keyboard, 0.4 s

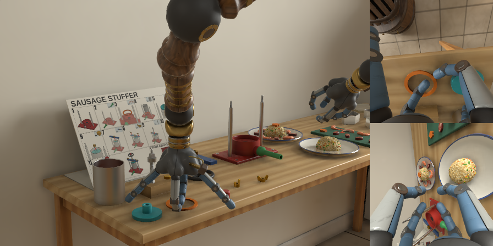R 521 424 1954, -38 63 67, -35 58 -74, 48, tips 0 -33 179, 33 0 179, 0 34 179, -34 0 179. L -14 582 1388, 0 100 0, -17 0 -99, 19, tips 0 20 162, 146 0 157, 0 -19 162, -146 0 158. Base. Camera 591, 0 24 97, 100 0 0

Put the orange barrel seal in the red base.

L> a1 f7 w1
